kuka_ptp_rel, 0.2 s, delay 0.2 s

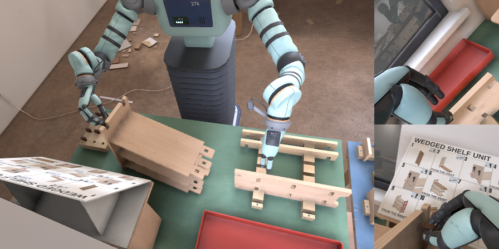R joints 51 36 -11 100 63 -83 74, 627 -160 1112, 32 53 -79, 95 -14 29, 4, tips 14 30 104, 18 47 105, 4 47 105. L joints 52 42 -7 78 71 -101 41, 635 343 1013, 0 0 -100, -100 4 0, 20, tips 13 -23 104, 18 -56 105, 3 -56 105. Torso joints 266. Base. Camera 991 297 1692, -53 -26 -81, -23 96 -15

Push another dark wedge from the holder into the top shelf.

R: PTP_REL {A1 -0.36, A2 0.02, A3 -0.01, A4 0.28, A5 -0.14, A6 0.15, A7 0.00}
R: GRIP(0.0)
L: GRIP(20.2)
